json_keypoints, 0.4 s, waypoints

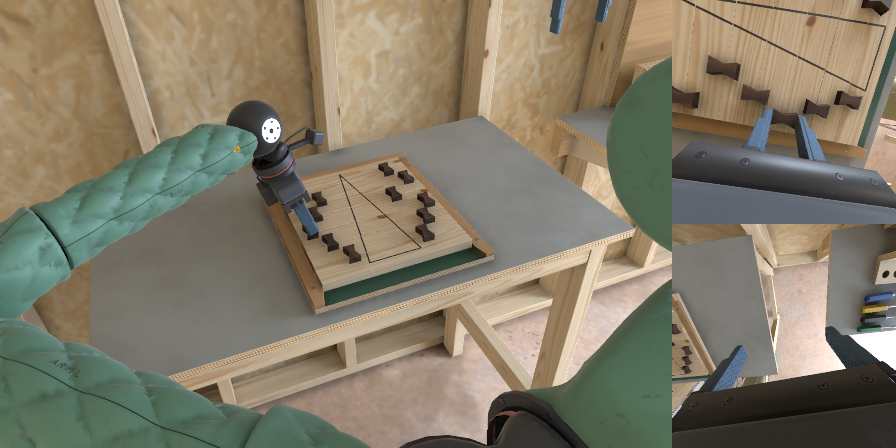R 743 -543 279, 0 0 -100, 0 -100 0, 110. L 694 96 57, -8 -31 -95, -99 10 5, 33. Camera -42 360 641, 73 -32 -61, -44 -90 -6
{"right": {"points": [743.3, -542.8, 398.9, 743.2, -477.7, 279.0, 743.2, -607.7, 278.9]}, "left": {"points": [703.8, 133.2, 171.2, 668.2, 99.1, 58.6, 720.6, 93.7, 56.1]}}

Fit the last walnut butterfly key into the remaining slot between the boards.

{"right": {"points": [743.2, -542.7, 399.1, 743.0, -477.6, 279.1, 743.0, -607.6, 279.0]}, "left": {"points": [698.1, 145.4, 158.6, 683.2, 99.9, 48.1, 703.6, 97.7, 48.1]}}
